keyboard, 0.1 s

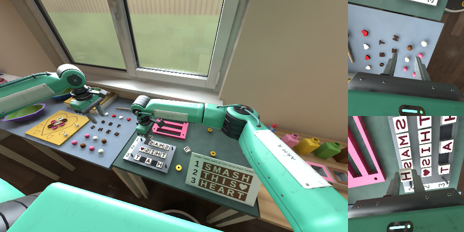R -131 512 379, 1 100 -1, -29 0 -96, 27. L -366 393 403, 0 100 1, -30 1 -95, 40. Base. Camera 583, 0 69 73, 100 0 0

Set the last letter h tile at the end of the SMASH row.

R> a4 f6 x10
